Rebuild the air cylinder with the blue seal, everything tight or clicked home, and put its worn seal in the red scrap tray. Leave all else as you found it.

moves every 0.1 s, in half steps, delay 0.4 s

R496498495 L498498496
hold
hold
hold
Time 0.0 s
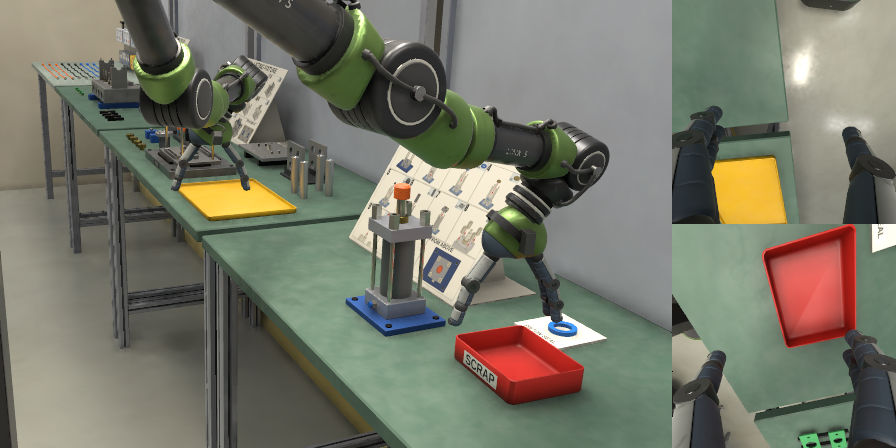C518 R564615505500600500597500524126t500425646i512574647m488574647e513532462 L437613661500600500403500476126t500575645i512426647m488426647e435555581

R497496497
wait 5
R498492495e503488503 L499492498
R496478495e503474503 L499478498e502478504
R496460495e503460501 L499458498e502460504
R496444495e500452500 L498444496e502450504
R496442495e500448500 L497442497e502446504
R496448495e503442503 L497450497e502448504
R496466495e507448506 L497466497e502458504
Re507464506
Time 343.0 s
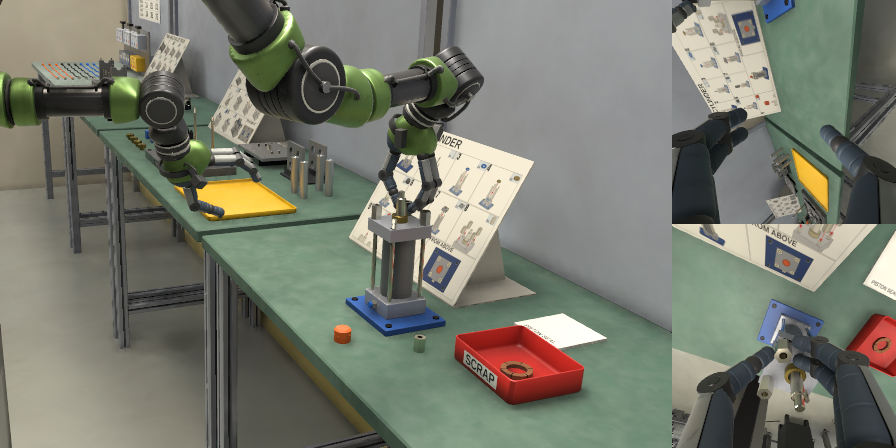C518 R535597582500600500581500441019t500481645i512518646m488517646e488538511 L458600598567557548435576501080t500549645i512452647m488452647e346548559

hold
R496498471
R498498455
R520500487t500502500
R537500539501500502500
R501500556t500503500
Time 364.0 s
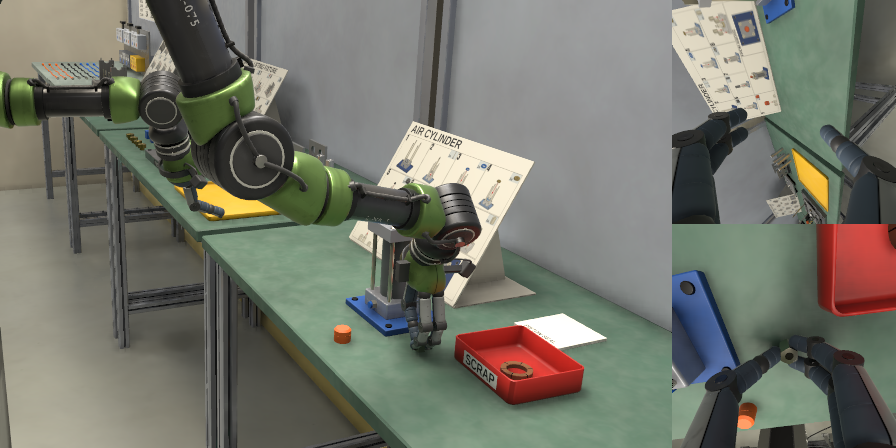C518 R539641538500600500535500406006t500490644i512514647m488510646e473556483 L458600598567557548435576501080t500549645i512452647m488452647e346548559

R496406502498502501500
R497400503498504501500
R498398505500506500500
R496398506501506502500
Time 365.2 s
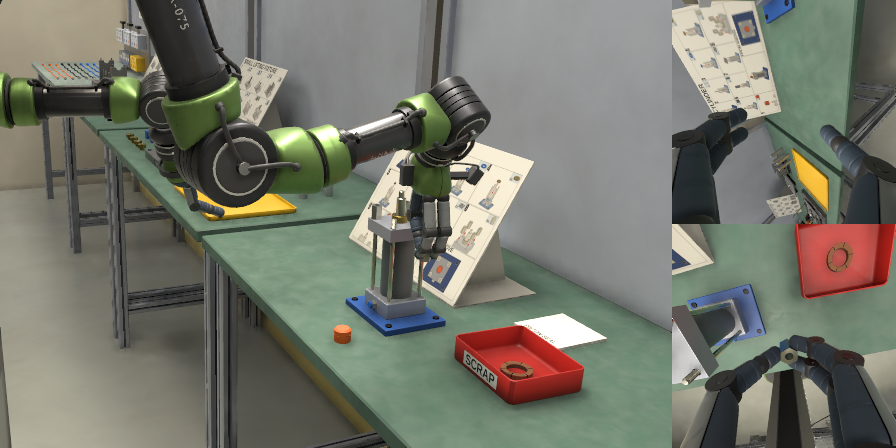C518 R538601540500600500530500405005t500490644i512514646m488510646e469557481 L458600598567556548435576501080t500549645i512452647m488452647e346548559

R457492586500460500500
R463510571501468502500
R473524549501478502500
R484524524
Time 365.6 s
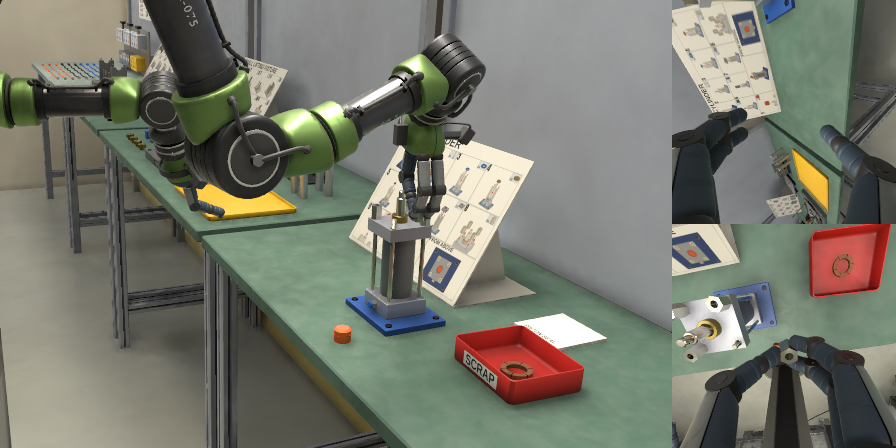C518 R534589548500600500539500408005t500490644i512514646m488510646e472556486 L458600598567557548435576501080t500549645i512452647m488452647e346549559

hold
hold
hold
hold
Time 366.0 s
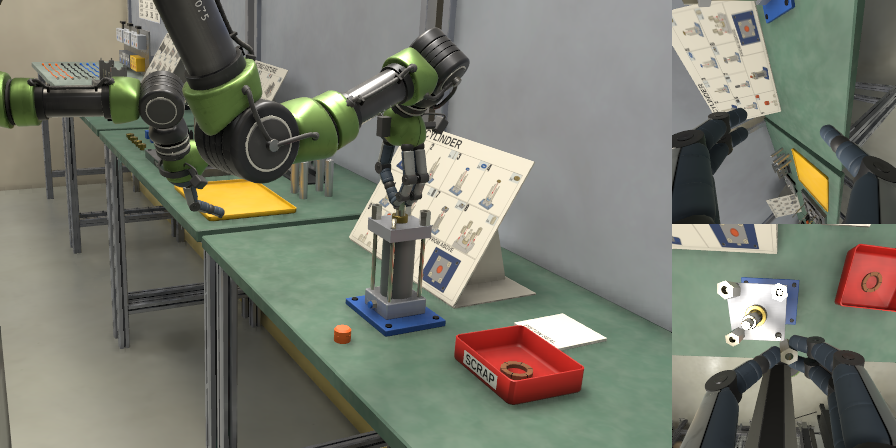C518 R528590561500600499556500417005t500490644i512514646m488510646e474553493 L457600598567557548435576501080t500549645i512452647m488452647e346548559

hold
hold
R497506499500498500500
R498514501
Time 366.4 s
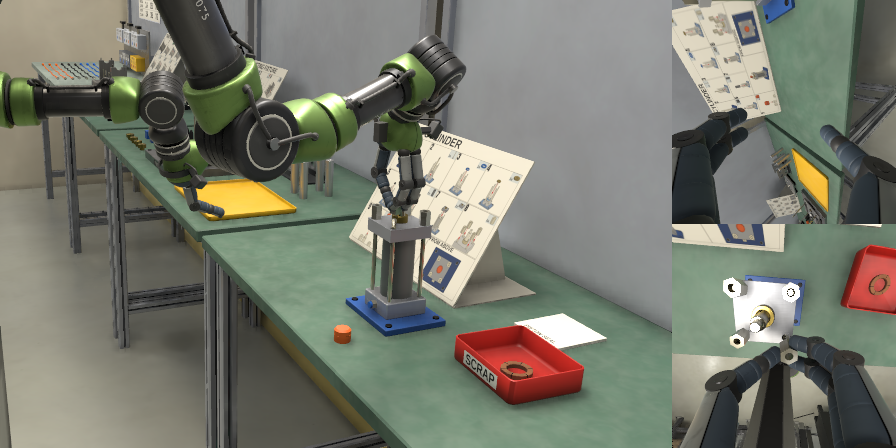C518 R527591563500600500558500418005t500490644i512514646m488510646e474553493 L457600598567556548436576501080t500549645i512452647m488452647e346548559

R496516502
R496514502
R495508498501500497500
R496504495t500512495
R499504492
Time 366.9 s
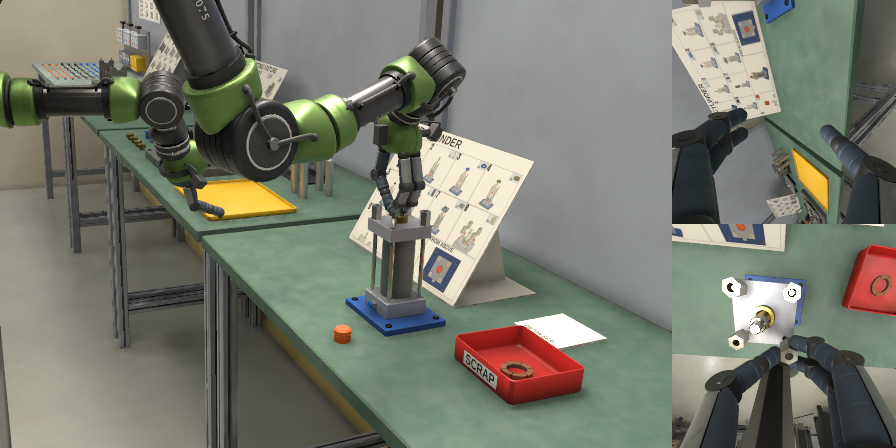C518 R527593563500600500558500419005t500490644i512514646m488510646e474553493 L457600598567557548435576501080t500549645i512452647m488452647e346548559

R504504494
R506502499
R504500505
R498498505
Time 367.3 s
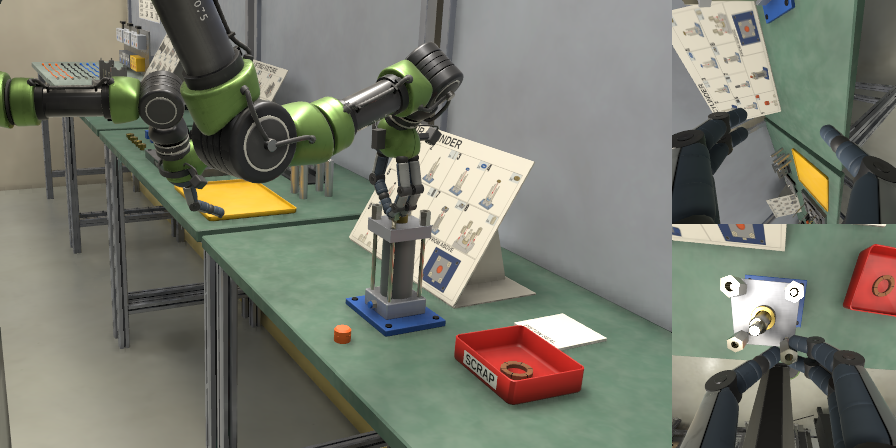C518 R527594563501600500558500419005t500490644i512514646m488510646e473553493 L457600598567556548436576501080t500549645i512452647m488452647e346548559

R495500504
R496504500
R497508497
R498512496
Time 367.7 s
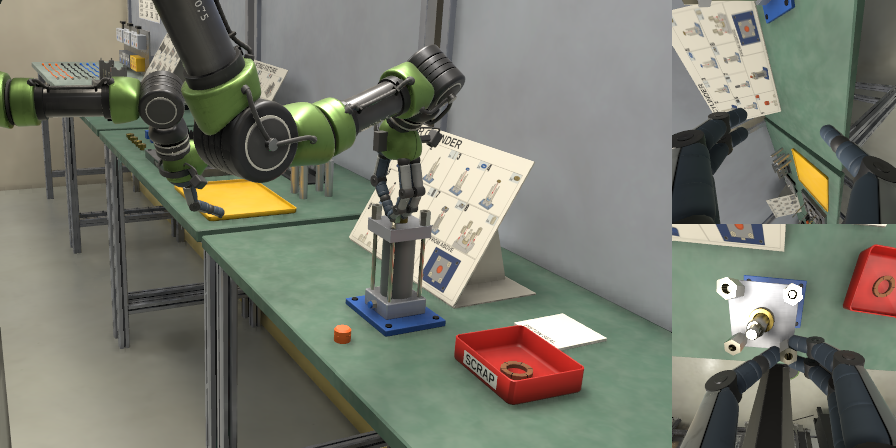C518 R528595563500600500559500419005t500489644i512514646m488510646e473553493 L457600598567557548436576501080t500549645i512452647m488452647e346548559

R501512497500504500500
R502508499500528500500
R500504500500558500500
R500502500502578499500
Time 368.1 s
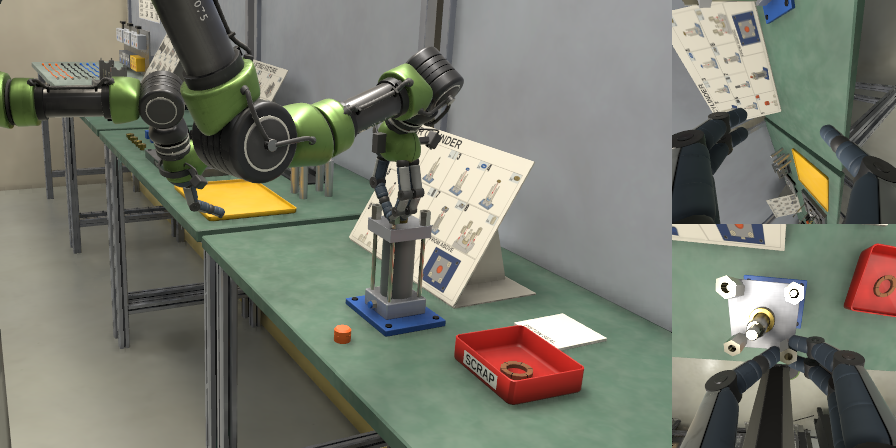C518 R527596563501600500558500419005t500489644i512514646m488510646e473553493 L458600598567557548435576501080t500549645i512452647m488452647e346549559

R500502500502580499500
R499500498502558499500
hold
hold
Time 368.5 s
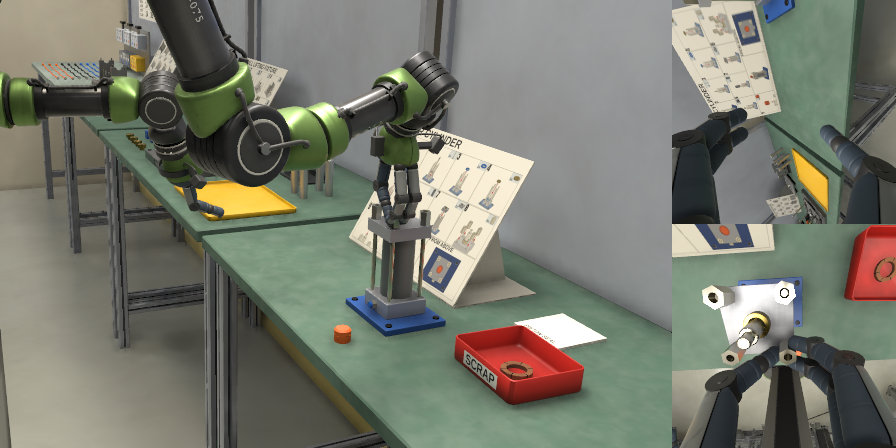C518 R527597563500600499541499409005t500489645i512513646m488510645e471554491 L457600598567556548436576501080t500549645i512452647m488452647e346548559

hold
hold
R499498494t500507497i500493497m500495498
R498496486t500501500i500499500m500499500
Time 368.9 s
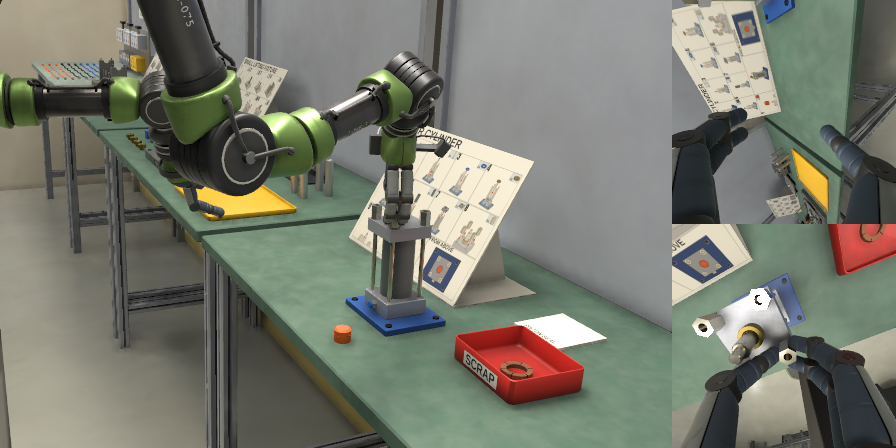C518 R528597563500600500511500401005t500489645i512513646m488510645e467556488 L457600598567557548435576501080t500549645i512452647m488452647e346549559

R486496467500492500500t500499500i500502500m500502500
R480496454500484500500t500499499i500503500m500504500
R512498473500476500500t500500498i500504500m500505500
R552498508500474500500i500502500
R533498545500474500500t500504498i500499500
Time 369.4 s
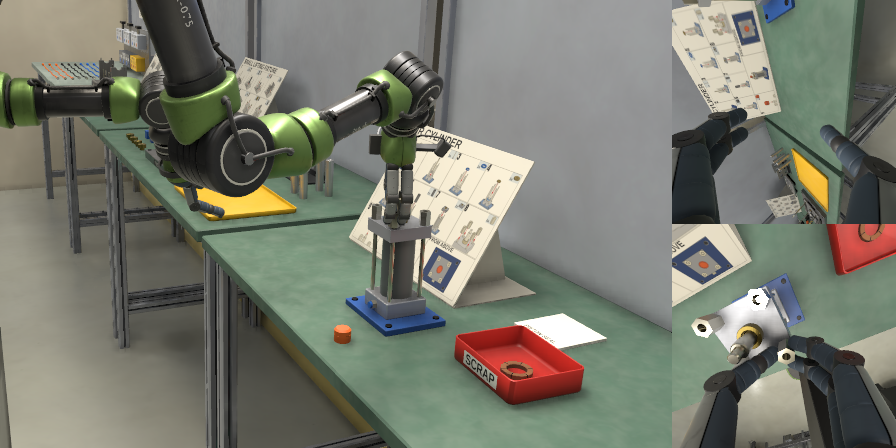C518 R528597563501600500511500401008t500486646i512513646m488509645e466557488 L457600598567557548435576500080t500549645i512452647m488452647e346549559

R486500552498476501500t500509498i500499500
R451502504500474500500t500506498
R466498452500476500500t500502500
R514496452500482500500t500499500m500493498
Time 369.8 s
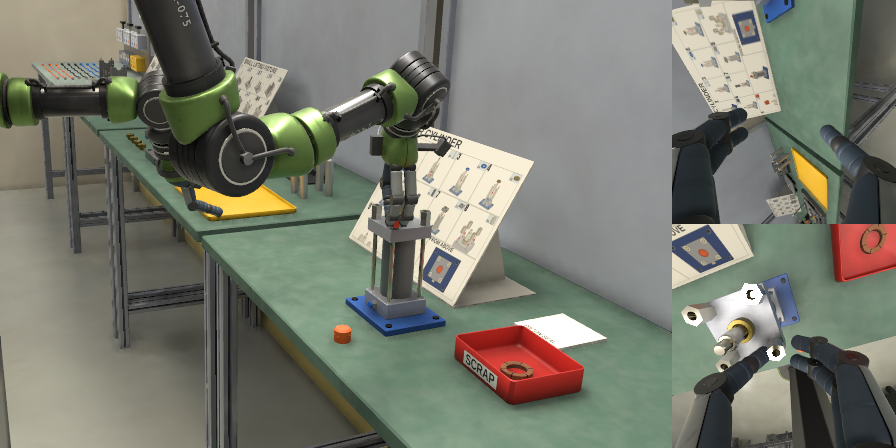C518 R530597561501600501524500403020t500478646i512516646m488514645e467557487 L456600598568556548436577501080t500549645i512452647m488452647e346548559

R553496492m500498500
R531496541t500501500
R489498555t500507499
R458502503t500508498
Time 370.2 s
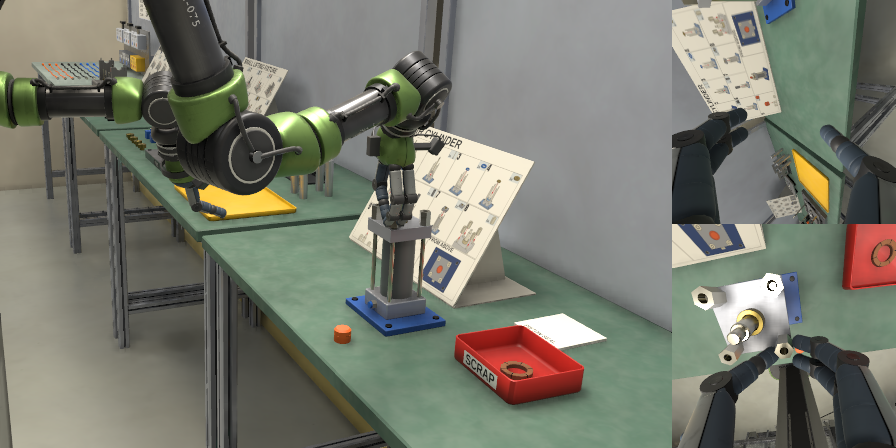C518 R526597560500600500538500408014t500485644i512517646m488516646e468556489 L458600598567557548435576501080t500549645i512452647m488452647e346549559

R469500448t500501500m500496499
R513500451t500499500m500493497
R551496493i500497499m500498499
R529496542i500499500
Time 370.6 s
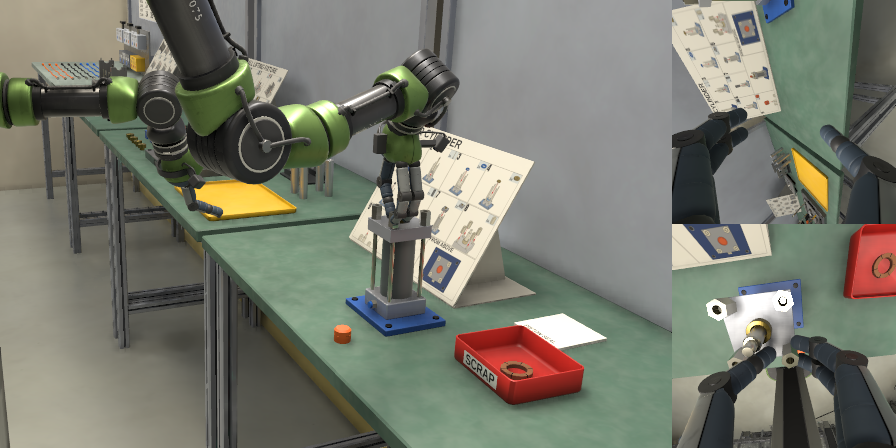C518 R528597565500600499541499409018t500484645i512516646m488522648e472554492 L457600598567556548436576501080t500549645i512452647m488452647e346548559

R485498555t500508498
R456502504t500507497
R469500448t500501499m500496499
R515500450t500499500i500497499m500493498
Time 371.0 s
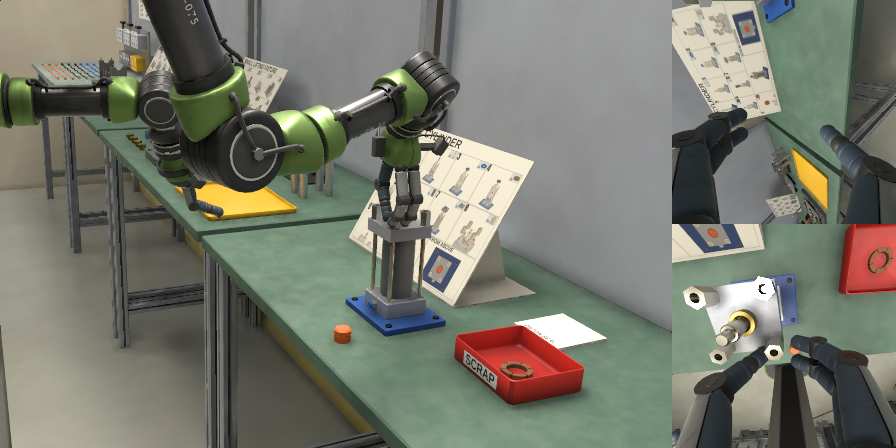C518 R529597561500600500541500409022t500476647i512516646m488515645e470555489 L456600598567556548436577501080t500549645i512452647m488452647e346548559

R551496493i500497499m500498500
R529496542i500499500
R485498555t500508499
R456502504t500507499
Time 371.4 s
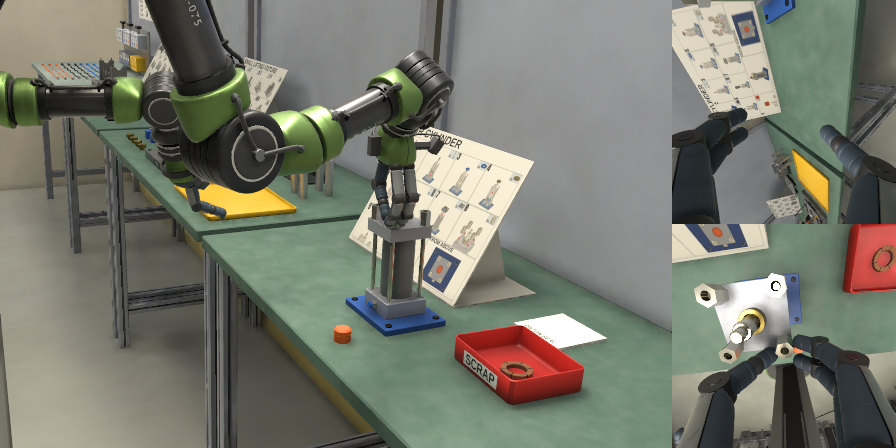C518 R526597560500600500541500409016t500484644i512517646m488516646e469556489 L458600598567557548435576501080t500549645i512452647m488452647e346549559

R467500449t500502500i500501500m500497499
R515500450t500499500i500497499m500493498
R551496493m500498499
R529496542
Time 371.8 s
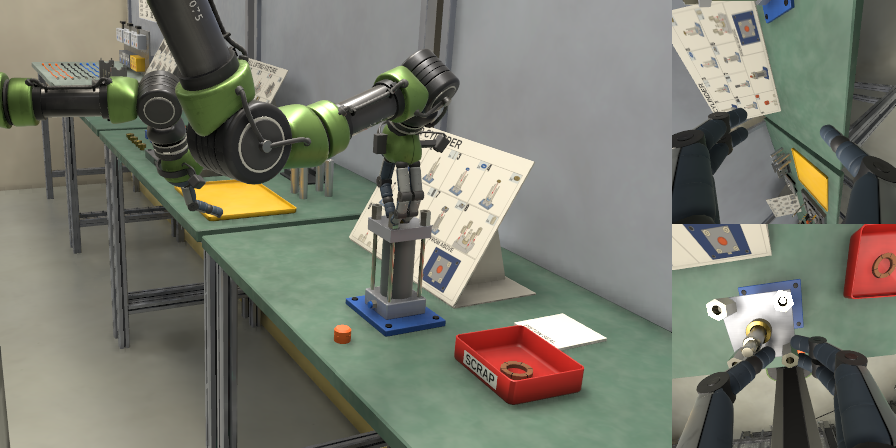C518 R529597564500600499541499409019t500482645i512516646m488519647e472554492 L457600598567556548436577501080t500549645i512452647m488452647e346548559

R485498555t500507498m500501500
R456502504t500506498
R469500448t500502500i500501500
R515500450t500500501i500497499m500493499
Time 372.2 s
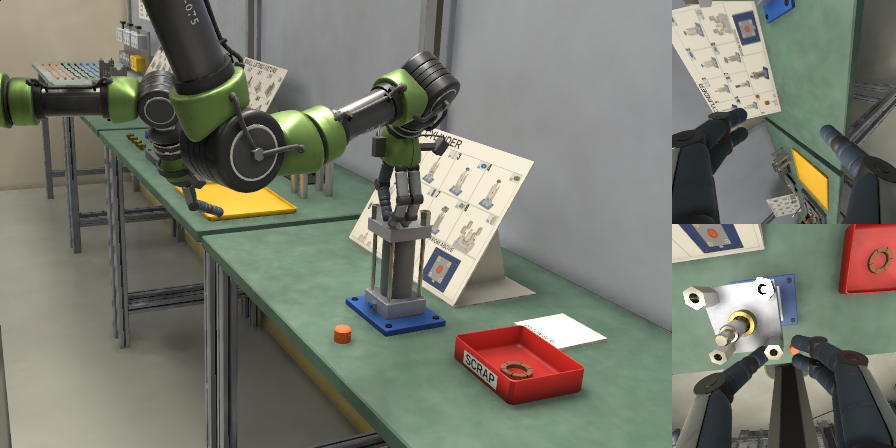C518 R528597560500600500541500409023t500476647i512517646m488516646e470555489 L457600598567556548436577501080t500549645i512452647m488452647e346548559

R551496493t500499501m500498500
R529496542t500501499i500499500
R485498555t500507498
R456502504t500506498
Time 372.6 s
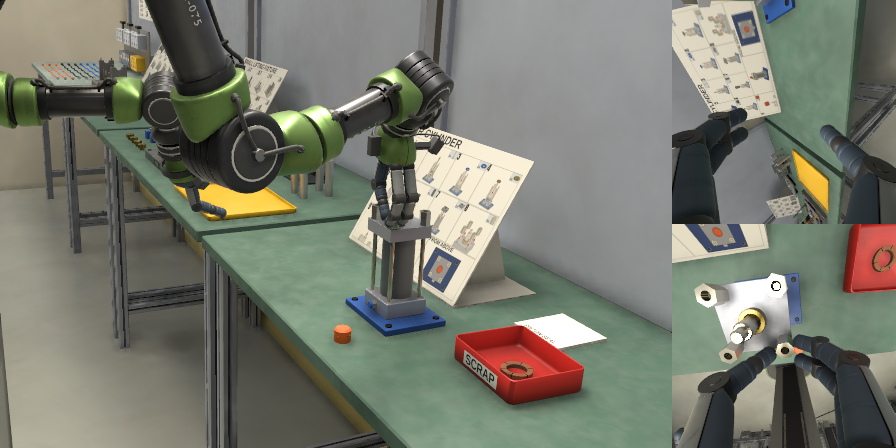C518 R526597560500600500541500409018t500483645i512518647m488518646e469556489 L458600598567557548435576501080t500549645i512452647m488452647e346549559

R467500449t500501499
R515500450m500494498
R551496491t500499500
R529494542t500501500m500499500
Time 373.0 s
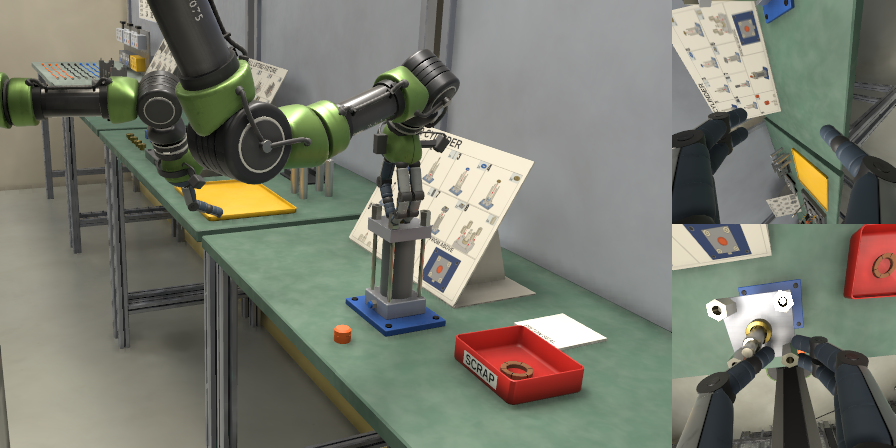C518 R528597565500600499541499409021t500482645i512517646m488522648e472554492 L457600598567556548436576501080t500549645i512452647m488452647e346548559

R485498555t500507499
R457502506t500506499m500501500
R467500449t500502500
R515500450i500498499m500494498
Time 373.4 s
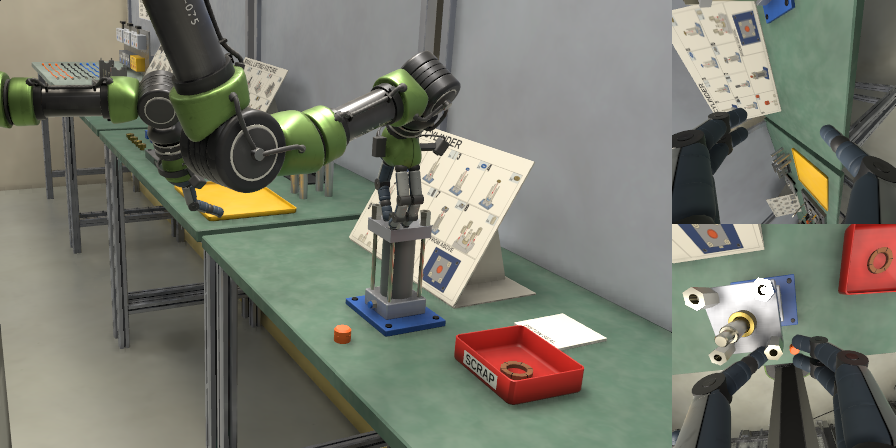C518 R529597560500600500541500409024t500475646i512517647m488516646e470555489 L457600598567556548436577501080t500549645i512452647m488452647e346548559

R551496491t500499500m500498500
R528496540
R486498558t500506498
R470502526t500506498
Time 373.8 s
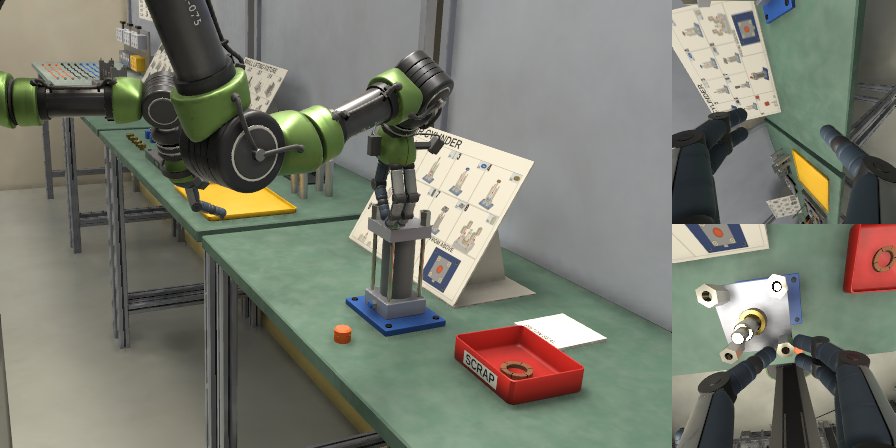C518 R526597560500600500541499409019t500483645i512518647m488518646e469556489 L458600598567557548435576501080t500549645i512452647m488452647e346549559

R488500483t500502500
R502500469i500499500m500491498
Rt500499500i500499500m500493498
R499496492t500499500m500498499
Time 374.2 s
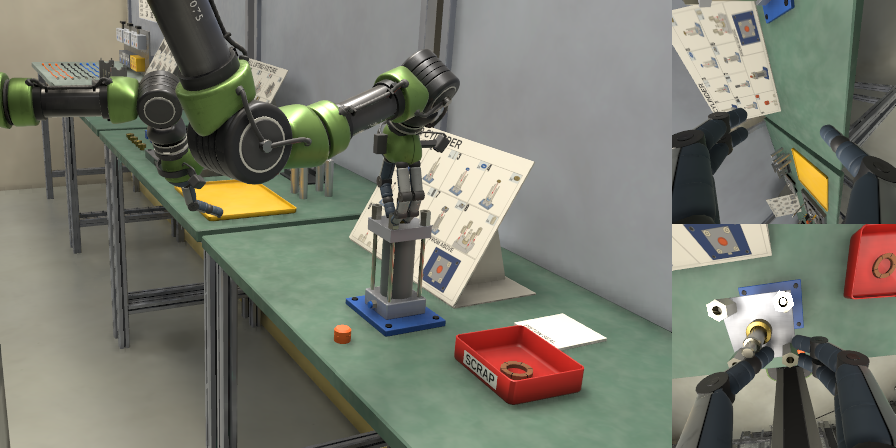C518 R528597565500600499541499409022t500481645i512517646m488523648e472554492 L457600598567556548436576501080t500549645i512452647m488452647e346548559

Rm500501500
hold
hold
hold
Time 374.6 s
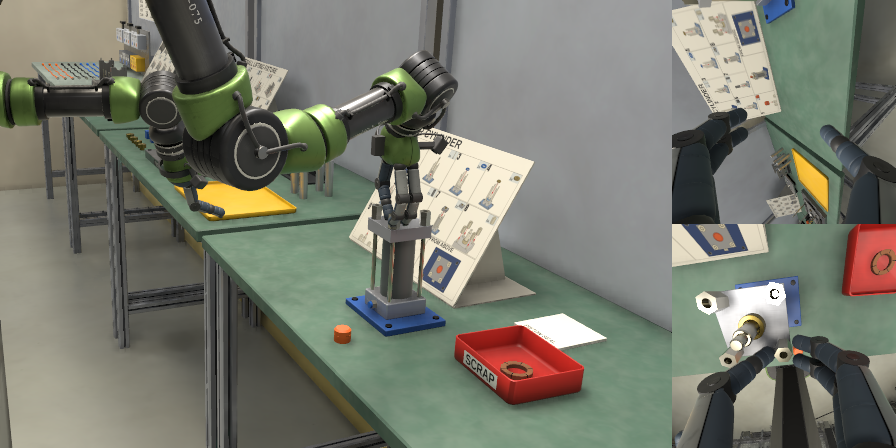C518 R528597562500600500541500409018t500481645i512517646m488516646e470555490 L457600598567556548436576501080t500549645i512452647m488452647e346548559

hold
R498498496
hold
Rt500501500
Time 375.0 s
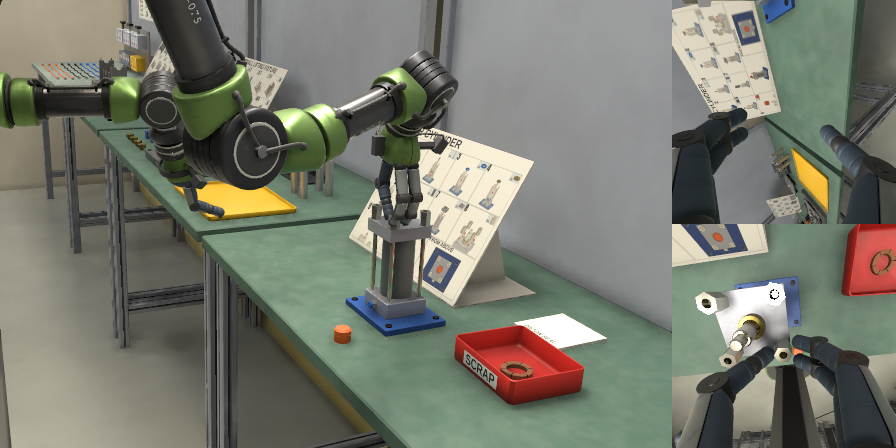C518 R528597562500600500540500409019t500481645i512517646m488517646e470555490 L458600598567557548435576501080t500549645i512452647m488452647e346549559

hold
hold
R483498477
R477500462501502502500
R512500477t500502500
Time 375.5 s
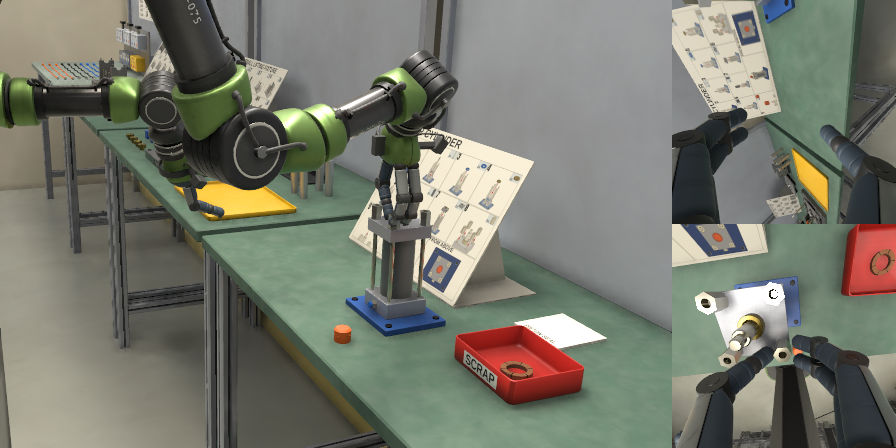C518 R528597562500600500540500409019t500481646i512517646m488517646e470555490 L457600598567556548436576501080t500549645i512452647m488452647e346548559

R551500512
R530498548
R485500557t500508498
R454502505t500507498
R464500448t500501499
